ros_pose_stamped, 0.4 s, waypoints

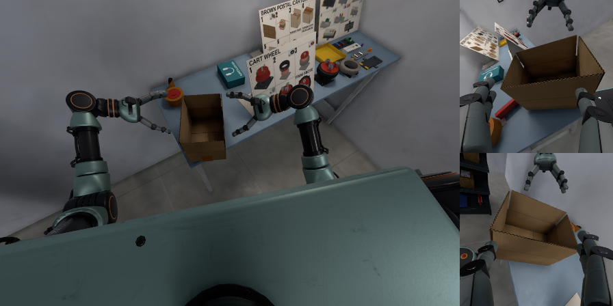R 494 -100 235, 30 81 -51, 90 -6 44, 126, tips 0 -73 146, 12 74 147, -12 74 147. L 561 154 227, 13 -87 -48, -93 7 -37, 126, tips 0 73 146, 12 -74 146, -12 -74 147. Base. Camera 113 -12 716, 42 -8 -90, -19 -98 0
right_pose: {position: {x: 0.4937, y: -0.1005, z: 0.2354}, orientation: {x: -0.557, y: -0.667, z: -0.466, w: 0.165}}
right_gripper: {position: 0.1261}
right_thumb: {thumb_x: 0.0000, thumb_y: -0.0726, thumb_z: 0.1461}
right_index: {index_x: 0.0115, index_y: 0.0736, index_z: 0.1469}
right_middle: {middle_x: -0.0115, middle_y: 0.0736, middle_z: 0.1471}
left_pose: {position: {x: 0.5609, y: 0.1545, z: 0.2267}, orientation: {x: 0.515, y: -0.689, z: 0.449, w: 0.243}}
left_gripper: {position: 0.1261}
left_thumb: {thumb_x: 0.0000, thumb_y: 0.0733, thumb_z: 0.1462}
left_index: {index_x: 0.0115, index_y: -0.0740, index_z: 0.1465}
left_middle: {middle_x: -0.0115, middle_y: -0.0742, middle_z: 0.1469}
base: {forward: 0.0000, left: 0.0000, turn_left: 0.000}

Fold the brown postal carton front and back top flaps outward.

right_pose: {position: {x: 0.5240, y: -0.0516, z: 0.2530}, orientation: {x: -0.626, y: -0.666, z: -0.356, w: 0.197}}
right_thumb: {thumb_x: 0.0000, thumb_y: -0.0756, thumb_z: 0.1452}
right_index: {index_x: 0.0115, index_y: 0.0744, index_z: 0.1465}
right_middle: {middle_x: -0.0115, middle_y: 0.0736, middle_z: 0.1474}
left_pose: {position: {x: 0.5545, y: 0.1086, z: 0.2566}, orientation: {x: 0.547, y: -0.722, z: 0.335, w: 0.261}}
left_thumb: {thumb_x: 0.0000, thumb_y: 0.0749, thumb_z: 0.1456}
left_index: {index_x: 0.0115, index_y: -0.0740, index_z: 0.1466}
left_middle: {middle_x: -0.0115, middle_y: -0.0741, middle_z: 0.1471}
base: {forward: 0.0005, left: -0.0004, turn_left: 0.000}
